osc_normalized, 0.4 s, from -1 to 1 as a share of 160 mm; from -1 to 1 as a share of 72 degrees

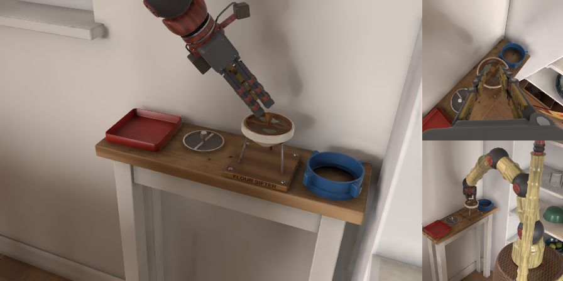R 676 -398 173, 33 -54 -77, -85 -52 0, 36. Camera -123 -457 538, 85 15 -50, 19 -98 3

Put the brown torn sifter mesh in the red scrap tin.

[0.072, -0.113, -0.144, -0.004, 0.003, 0.000, 0.62]
